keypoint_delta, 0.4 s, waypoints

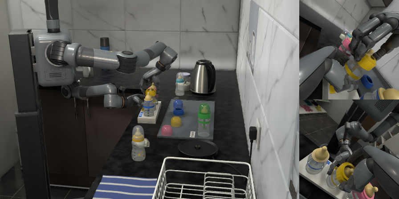R -5 597 1916, 0 100 0, -100 0 8, 49, tips 16 8 124, 26 75 125, 6 73 124, -14 43 56. L -3 662 1917, 95 26 -15, -16 0 -99, 49, tips 16 -11 124, 26 -77 124, 6 -78 124, -14 -43 57. Base. Camera 727, 0 32 95, 100 1 0

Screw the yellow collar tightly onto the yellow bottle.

R501508500484501500514500498t502526496i499487498m500489497r500500500 L500500500503500514498500486t501475496i499512498m500512497r500501500 B500500500
